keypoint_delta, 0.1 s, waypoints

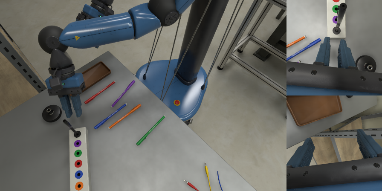R -224 544 559, -45 64 -62, -57 -74 -36, 94. L -219 551 253, 8 82 -56, -100 7 -4, 21. Camera 651, 0 87 50, 100 0 0

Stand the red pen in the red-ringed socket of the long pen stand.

R500500500500501500500502500 L499493510506515525506509519
